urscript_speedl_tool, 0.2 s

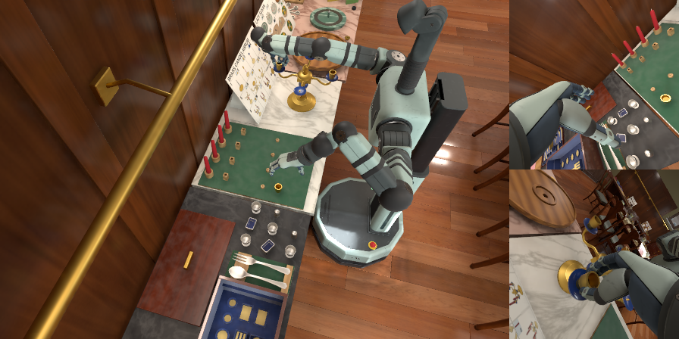R 94 1124 1367, 1 100 -1, 100 -1 8, 23, tips 12 21 104, 21 56 105, 4 57 105, -8 36 47. L 89 990 660, 0 100 0, 98 0 -18, 81, tips 13 10 103, 18 -89 104, 3 -89 105, -11 -90 102. Base. Camera 1344, -2 83 56, 100 2 0

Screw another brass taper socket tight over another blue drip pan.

speedl(in_tool([0.000, 0.000, 0.000, -0.02, 0.00, -0.05]), a=5) # right
rq_move(180) # right
set_thumb([-0.015, -0.091, 0.020]) # right
set_index([0.010, 0.051, 0.010]) # right
set_middle([0.000, 0.050, 0.015]) # right
set_ring([0.000, 0.000, 0.000]) # right
speedl(in_tool([0.000, 0.000, 0.000, 0.00, 0.00, 0.00]), a=5) # left
rq_move(0) # left
set_thumb([0.000, 0.000, 0.000]) # left
set_index([0.000, 0.000, 0.000]) # left
set_middle([0.000, 0.000, 0.000]) # left
set_ring([0.000, 0.000, 0.000]) # left
set_base([0.000, 0.000, 0.00])
